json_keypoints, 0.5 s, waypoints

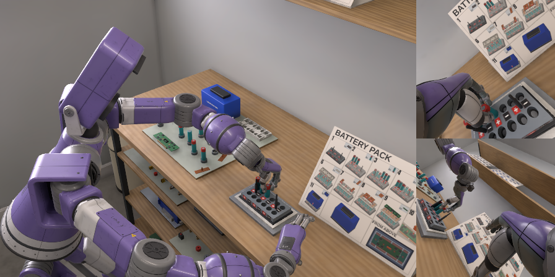R 657 -246 151, 56 48 -68, 21 71 68, 96, tips 15 -12 123, 21 106 124, 4 106 125, -13 107 122. L 628 65 78, -5 6 -100, -85 -53 2, 12, tips 15 -31 125, 24 -58 125, 7 -59 126, -10 -43 56. Base. Camera 367 -1087 1105, 4 82 -57, 100 -8 -3
{"right": {"points": [589.5, -303.5, 232.3, 644.6, -286.8, 112.1, 669.0, -205.0, 190.5], "thumb": [15.0, -12.1, 123.1], "index": [21.1, 105.7, 124.2], "middle": [4.0, 106.4, 125.3], "ring": [-12.5, 106.8, 121.6]}, "left": {"points": [634.9, 58.4, 197.5, 614.8, 56.6, 78.1, 642.2, 73.8, 77.6], "thumb": [15.4, -31.0, 124.7], "index": [24.1, -57.9, 125.4], "middle": [6.5, -58.7, 125.6], "ring": [-9.9, -43.4, 55.8]}, "base": [0.0, 0.0, 0.000]}

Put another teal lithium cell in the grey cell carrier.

{"right": {"points": [589.2, -303.3, 232.4, 644.3, -286.6, 112.2, 668.7, -204.8, 190.7], "thumb": [14.9, -12.0, 123.1], "index": [21.1, 105.6, 124.3], "middle": [3.9, 106.3, 125.3], "ring": [-12.6, 106.7, 121.6]}, "left": {"points": [634.5, 58.9, 207.6, 606.8, 52.3, 88.3, 649.3, 79.1, 87.6], "thumb": [15.3, -23.1, 124.7], "index": [24.1, -68.8, 125.2], "middle": [6.5, -69.0, 125.6], "ring": [-9.9, -40.9, 60.8]}, "base": [-0.1, 0.1, 0.000]}
